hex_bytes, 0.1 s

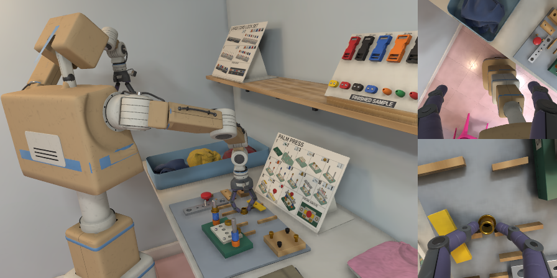R 74 707 1214, 0 100 0, -100 0 -10, 27, tips 0 -22 146, 0 22 147. L -403 261 1460, 0 100 0, 84 0 -55, 126, tips 0 75 146, 0 -74 147. Base. Camera 1497, -3 30 95, 99 10 0

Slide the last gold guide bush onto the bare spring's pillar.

800800800800800800D9280082C8008007DB800800800800800800800000800800800800800800800800800
